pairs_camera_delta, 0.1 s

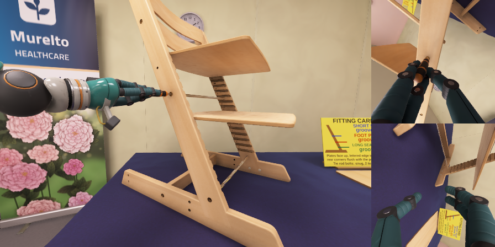R 422 110 263, -17 38 91, -11 -92 37, 46, tips 0 -32 145, 12 31 147, -12 32 146. L -113 -75 420, 61 -12 78, -66 46 59, 0, tips 0 -7 148, 12 -34 158, -12 -13 157. Base. Head 5 7. Camera 364, 0 -99 -13

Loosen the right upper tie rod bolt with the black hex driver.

R: position x=+1 y=+1 z=+1 grip=+1 thumb thumb_x=+0 thumb_y=+0 thumb_z=+0 index index_x=+0 index_y=+0 index_z=+0 middle middle_x=+0 middle_y=+0 middle_z=+0 | L: position x=+3 y=+0 z=+3 rotation rx=+0.0 ry=-0.5 rz=-0.1 thumb thumb_x=+0 thumb_y=-31 thumb_z=-25 index index_x=+0 index_y=+64 index_z=-21 middle middle_x=+0 middle_y=-16 middle_z=+1 | base forward=+0 left=+0 turn_left=+0.0 | head pan=-0.1 tilt=+0.0
